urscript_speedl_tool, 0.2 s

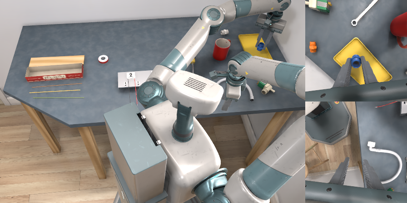R 309 918 682, 2 99 10, 17 -10 98, 42. L 574 961 1091, -1 100 0, -88 -1 48, 28. Base. Camera 1833, 0 80 60, 100 0 0

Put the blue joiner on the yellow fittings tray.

speedl(in_tool([0.000, 0.000, 0.000, 0.00, 0.00, 0.00]), a=5) # right
rq_move(172) # right
speedl(in_tool([-0.019, -0.026, 0.050, 0.00, 0.00, 0.00]), a=5) # left
rq_move(219) # left
set_base([0.000, 0.000, 0.00])
